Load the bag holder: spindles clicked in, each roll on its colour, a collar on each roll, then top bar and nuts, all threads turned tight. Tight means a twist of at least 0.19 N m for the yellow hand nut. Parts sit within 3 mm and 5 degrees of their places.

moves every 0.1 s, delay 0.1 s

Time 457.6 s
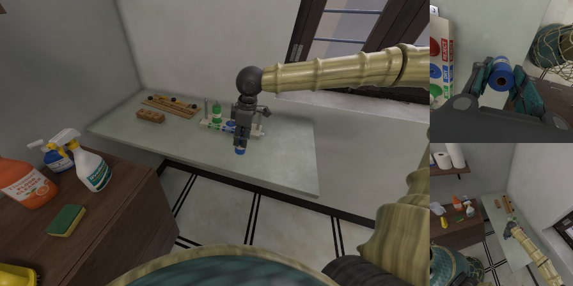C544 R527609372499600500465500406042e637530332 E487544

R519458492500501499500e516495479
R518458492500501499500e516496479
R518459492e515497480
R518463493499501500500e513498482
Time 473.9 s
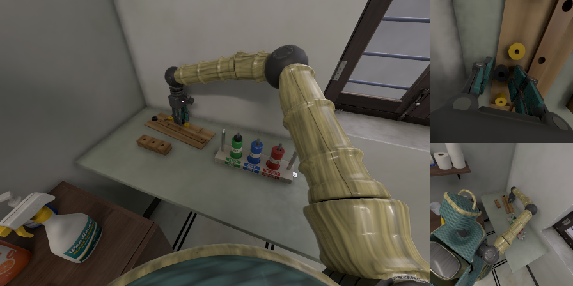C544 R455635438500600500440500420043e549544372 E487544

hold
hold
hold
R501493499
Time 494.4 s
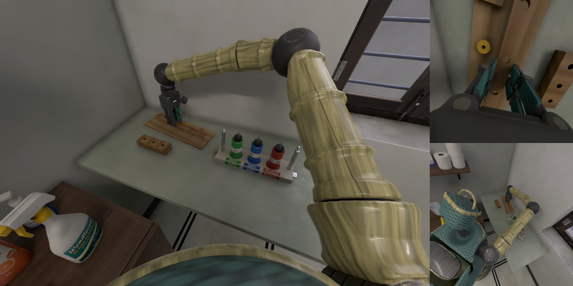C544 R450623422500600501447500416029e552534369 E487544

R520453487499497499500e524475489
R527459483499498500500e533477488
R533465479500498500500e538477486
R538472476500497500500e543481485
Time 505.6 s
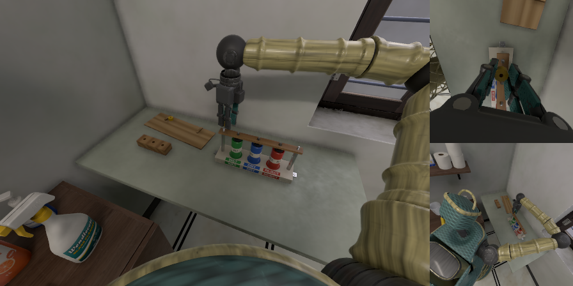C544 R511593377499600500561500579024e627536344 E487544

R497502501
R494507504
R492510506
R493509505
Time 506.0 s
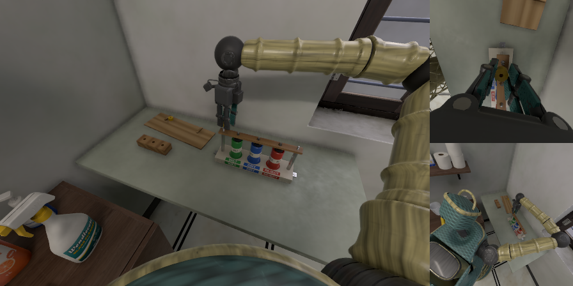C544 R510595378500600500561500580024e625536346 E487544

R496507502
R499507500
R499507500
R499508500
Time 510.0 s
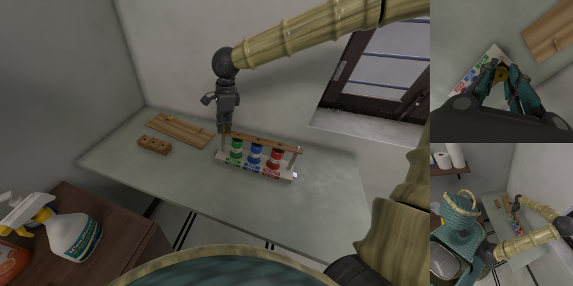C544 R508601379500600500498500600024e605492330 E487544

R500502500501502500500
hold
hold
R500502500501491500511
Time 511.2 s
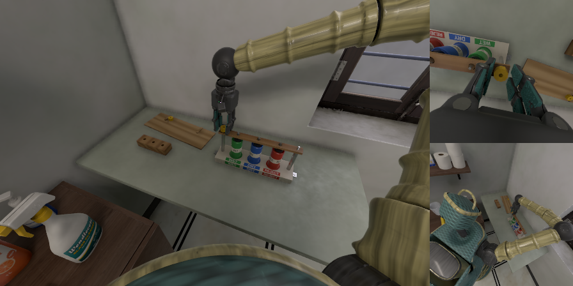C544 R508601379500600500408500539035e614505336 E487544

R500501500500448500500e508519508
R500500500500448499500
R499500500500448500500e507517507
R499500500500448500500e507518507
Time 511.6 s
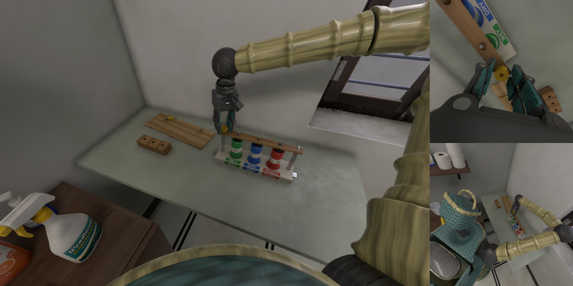C544 R508601379500600500407500463035e617513339 E487544

R500500500500448500500
R500500499500448500500e505515505
R499499499500448500500
R499500500500448500500e504515505
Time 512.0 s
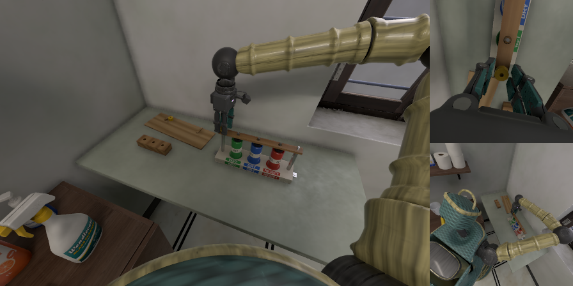C544 R508601379500600500460500408035e620520341 E487544

R499500500500447500500
R500501500500447499500e504514505
R500499500500448500500
R500500499500448500500e504513504
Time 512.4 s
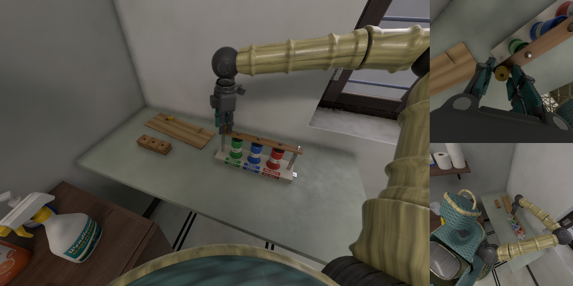C544 R508601379500600500538500407035e621525344 E487544

R500500499500448500500
R499500500500448500500e501513505
R499500500500448500500
R499500500500448500500e502512504
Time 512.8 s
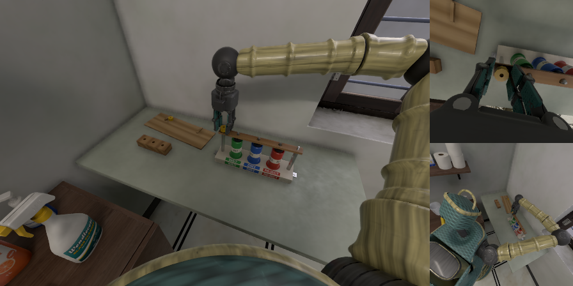C544 R508601379500600500592500461035e623531345 E487544

R500499500500448500500
R500500500500448500500e502511503
R499500499500448500500
R500500499500448500500e501510503
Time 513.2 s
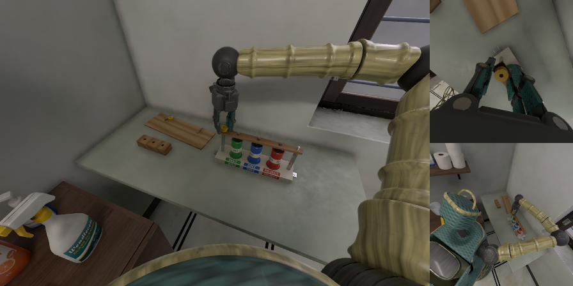C544 R508601379500600500593500537035e624535347 E487544

R500499500501451500500
R500501500500469500500
R499500500500489500500
hold
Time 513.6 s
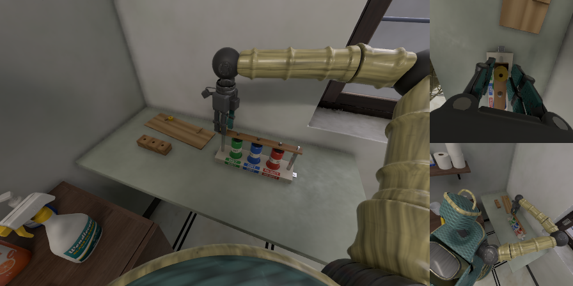C544 R508601379500600500558500581035e624539347 E487544

hold
hold
hold
R500500499500509500485e500501500
R500500499500519500500
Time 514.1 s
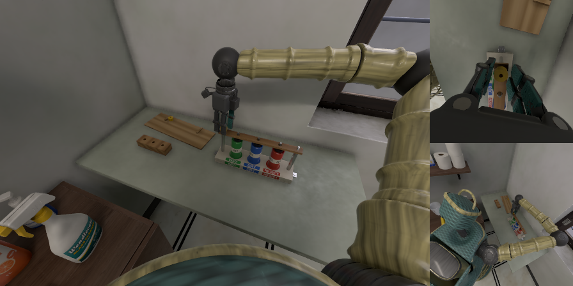C544 R508601379500600500560500580035e624538347 E487544

R499500500500533500500e499495499
R499499500500546500500
R499499500500552500500e498492498
R499499500500552500500
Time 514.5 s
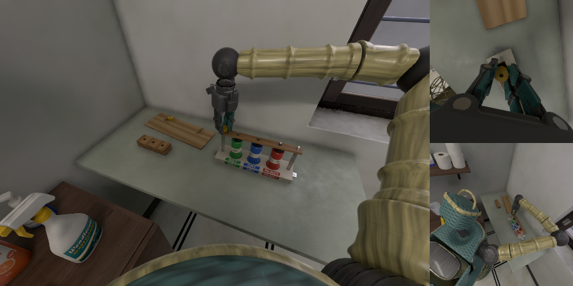C544 R508601379500600500593500537024e624536347 E487544

R499499500500552500500e499490497
R499499500500552500500
R499499500500552500500e499489496
R499499500500552500500
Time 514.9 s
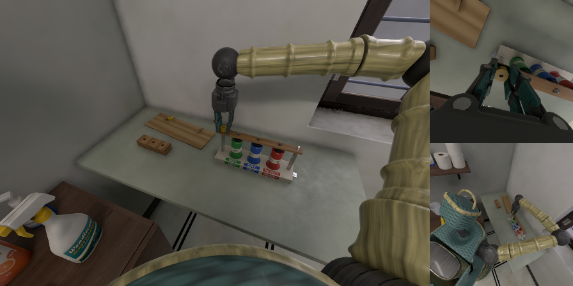C544 R508601379500600500592500461024e623532346 E487544

R499499500500552500500e498488496
R499499500501552500500e498490497
R499499500501552500500
R499499500501552501500e497489496
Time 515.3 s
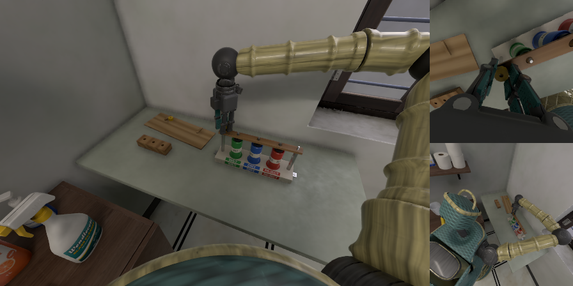C544 R508601379500600500528500404024e621526344 E487544

R499499500501552500500
R499499500501553500500e496486495
R499499500501553500500
R499499500501552500500e495485495
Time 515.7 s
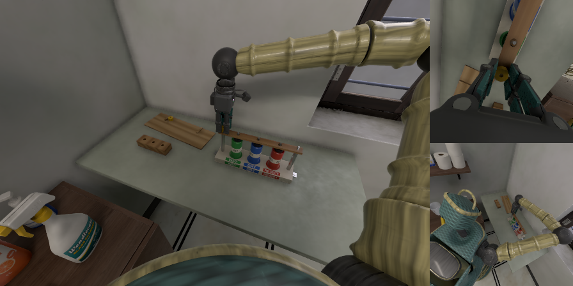C544 R508601379500600500460500408024e620522342 E487544

R499499500501552500500
R499499500501552500500e494485494
R499499500501552500500
R499499501501552500500e493484494
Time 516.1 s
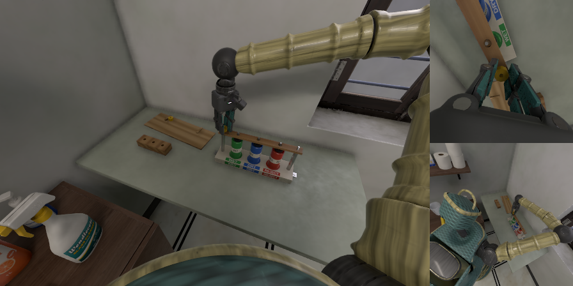C544 R508601379500600500404500472024e617513339 E487544

R499499501501552500500
R499499501501552500500e491482493
R499499501501552500500
R499499501501552500500e490480491
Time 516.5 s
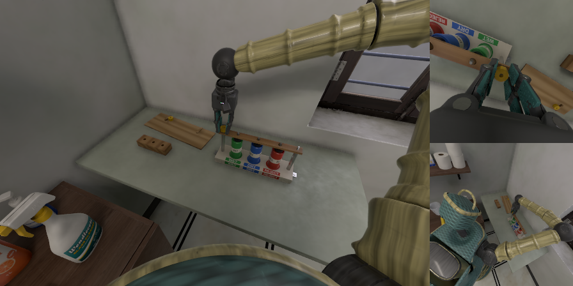C544 R508601379500600500408500539024e615508337 E487544

R499499500500552500500
R499499500500552500500e487478490
R499499500501552500500e486478490
R499499500501549500500
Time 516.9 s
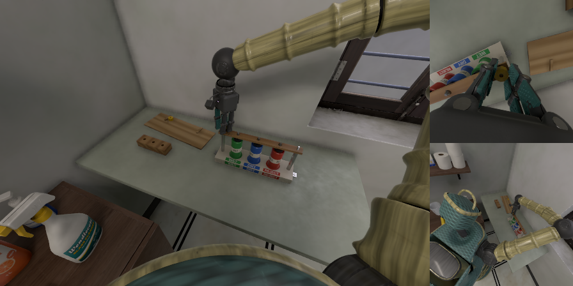C544 R508602379500600500462500593024e610499333 E487544

R499499500500531500500
hold
hold
hold
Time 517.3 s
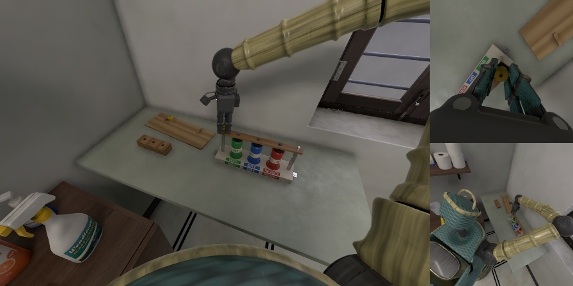C544 R508602379500600500499500600024e605492330 E487544

R499499500501491500510e505506503
R499499500501480500500
R499499500500466500500e511517508
R500500500500454500500
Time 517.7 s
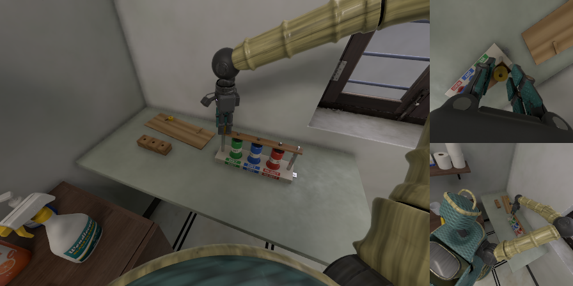C544 R508601379500600500478500598034e607494331 E487544

R500501500500449500500e515524511
R500500500500448500500
R500500500500448499500e511522510
R499500499500448499500
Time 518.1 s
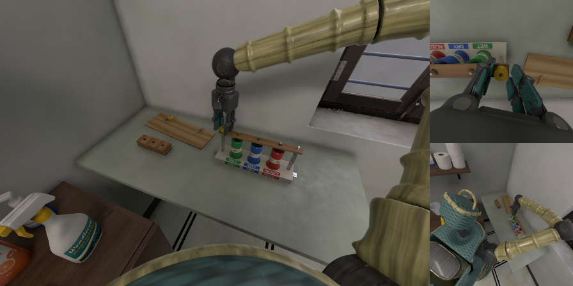C544 R508601379500600500417500556035e613503335 E487544

R499500500500448500500e510520508
R500500500500448500500
R500500500500448500500e508518507
R499500499500448500500
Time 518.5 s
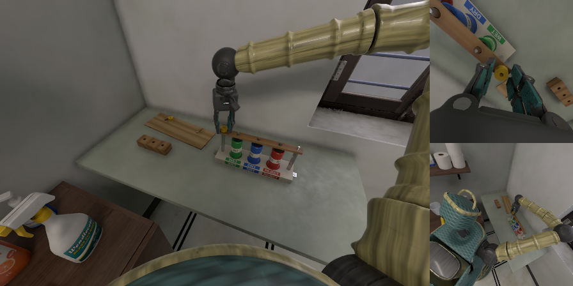C544 R508601379500600500402500481035e617512338 E487544

R499500500500448500500e506517507
R500500500500448499500
R500500499500448499500e505516506
R500500499500448500500
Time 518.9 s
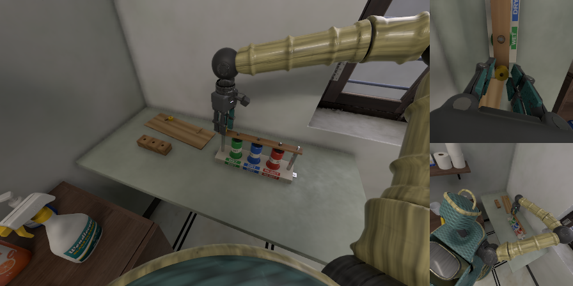C544 R508602379500600500444500417035e619519341 E487544

R500500500500448500500e505514504
R499500500500448500500e503514505
R499500500500448500500
R499500500500448500500e503514505
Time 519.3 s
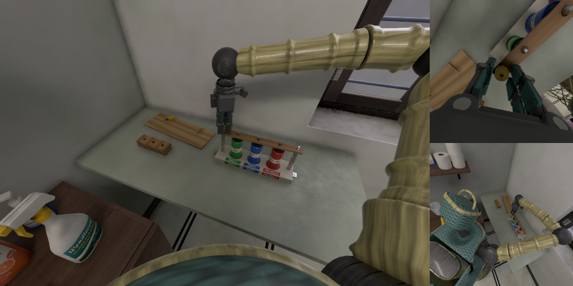C544 R508601379500600500519500402035e621525343 E487544

R500499499500448499500
R500501499500448499500e502511504
R499500500500448500500
R500500500500448500500e503514504
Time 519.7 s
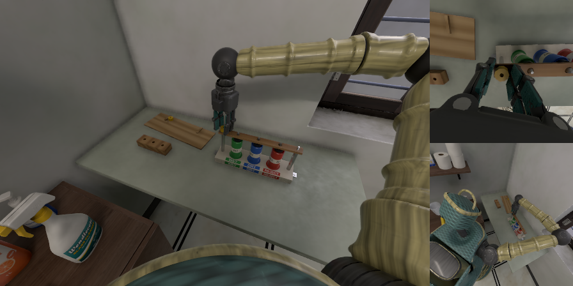C544 R508601379500600500588500452035e623531345 E487544

R500499500500448500500
R500500500500448500500e502511503
R499500500500448500500
R499500499500447500500e501510503
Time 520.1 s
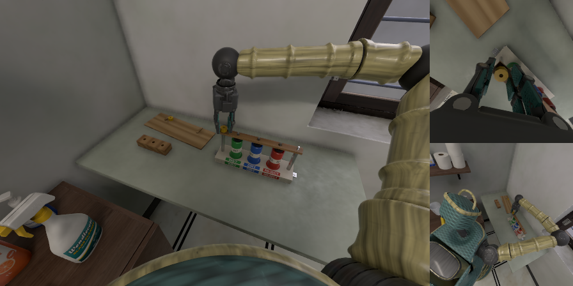C544 R508601379500600500598500518035e624535346 E487544

R499500499500447499500
R500500500500452499500e502510503
R500500500500470500500
hold
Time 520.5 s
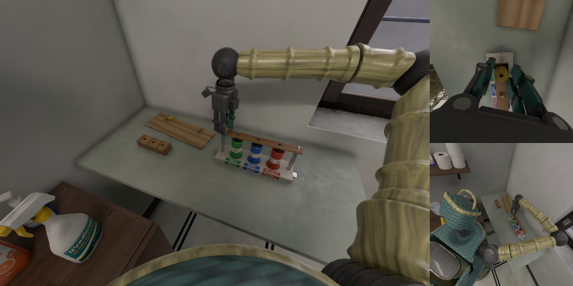C544 R508601379500600500561500579035e624539348 E487544

R499500499500498500500
R499500499
hold
R500500500500502500486
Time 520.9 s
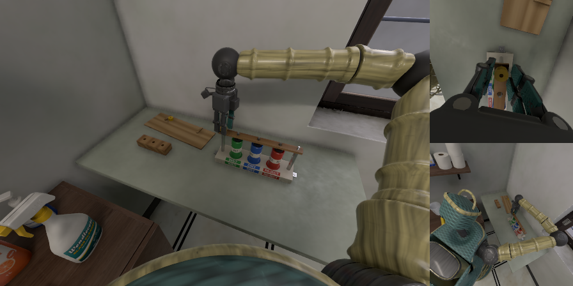C544 R508601379500600500558500582035e624539348 E487544

R500500500500509500500
R499499500500519500500
R499499500500533500500e499495499
R499499500500545500500
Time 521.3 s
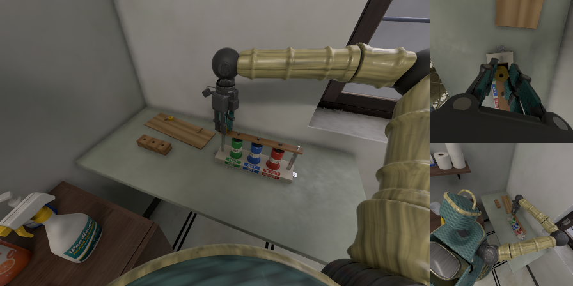C544 R508601379500600500573500568025e624538348 E487544

R499499500500551500495e499490497
R499499500500552500500
R499499500501552500500e499491497
R499499500501552500500
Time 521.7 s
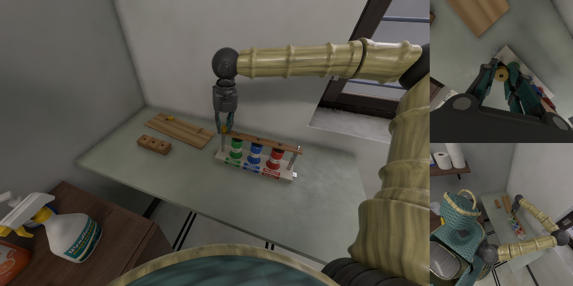C544 R508601379500600500600500499025e623534346 E487544

R499499500500552501500e498491497
R499499500500552500500
R499499500501552500500e498490497
R499499500501552501500
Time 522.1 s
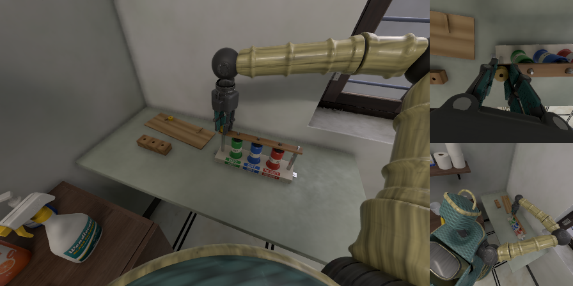C544 R508602379500600500570500429025e622530345 E487544

R499499500500552501500
R499499500501552500500e497488496
R499499500501552500500
R499499500501552501500e497488495
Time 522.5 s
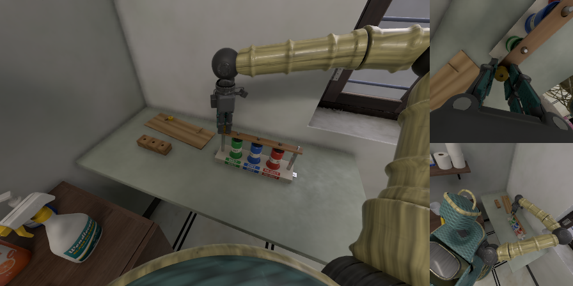C544 R508602379500600500500500400025e621525343 E487544

R499499500501552500500
R499499500501552500500e496486495
R499499500501552500500
R499499500501552500500e495485494
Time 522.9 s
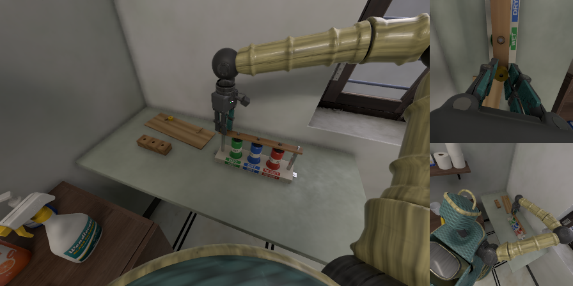C544 R508602379500600500429500429024e620519341 E487544

R499499500501552500500
R499499501501552500500e493484494
R499499500501552500500
R499499500501552500500e492482493
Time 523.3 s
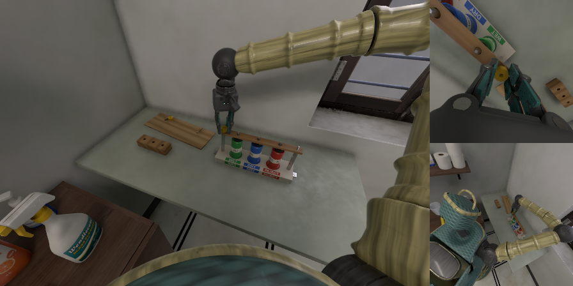C544 R508602379500600500400500500024e617512339 E487544

R499499500501551500500
R499499500500551500500e490481492
R499499500500552500500e489481492
R499499500501552500500e488479491
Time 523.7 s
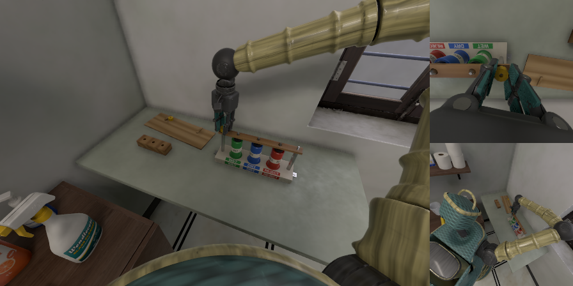C544 R508602379500600500428500570024e613504336 E487544

R499499500501552500500
R499499500500548500500e485478489
R499499500501530500500
R499499500501511500500
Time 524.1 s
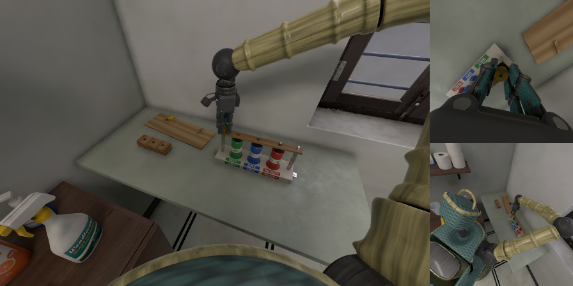C544 R508602379500600500492500600024e607495332 E487544

hold
hold
R499499500500491500510e504506503
R499499500500480500500
